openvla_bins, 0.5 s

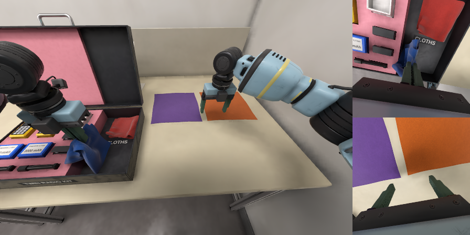R 165 -35 524, 0 70 71, 100 -4 4, 90. L -284 61 350, 0 70 71, 100 -5 5, 3. Base. Head 0 45. Camera 420, 0 -71 -71

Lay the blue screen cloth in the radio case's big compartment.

128 128 128 128 128 128 209 144 142 145 128 128 128 11 128 128 128 128 128
